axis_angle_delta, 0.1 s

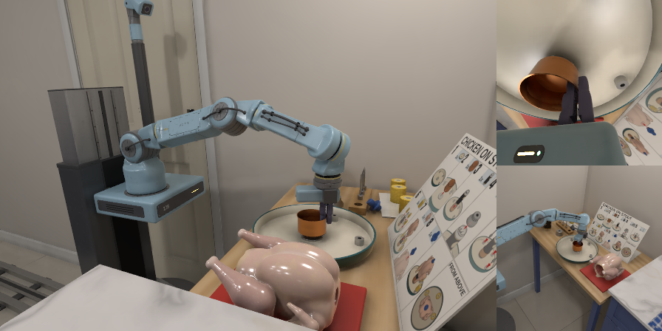R 761 -103 55, -1 1 -100, 93 36 -1, 3. Base. Camera 899 -835 401, -42 87 -26, 91 42 -5

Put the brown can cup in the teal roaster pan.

position: 0.5 -1.6 -0.2; rotation: -0.02 -0.01 -1.00 25.0; gripper: 0.0
base: 0.0 0.0 0.0
